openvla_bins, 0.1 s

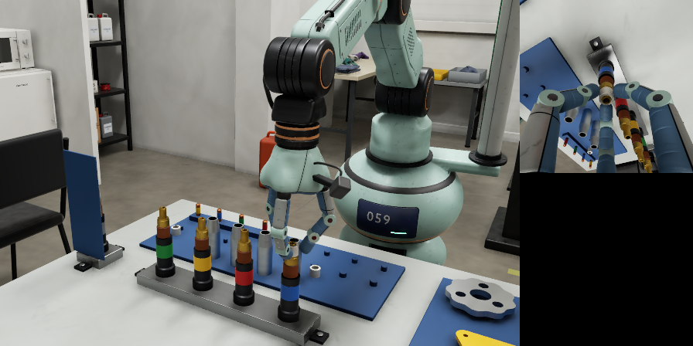R 46 103 734, -2 95 32, -100 0 -8, 20, tips 0 -18 146, 16 9 146, -15 9 146. Base. Camera 469, 2 -95 -32

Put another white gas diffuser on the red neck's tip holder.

128 125 127 128 128 128 42 128 128 128 128 128 128 128 128 128 128 128 128
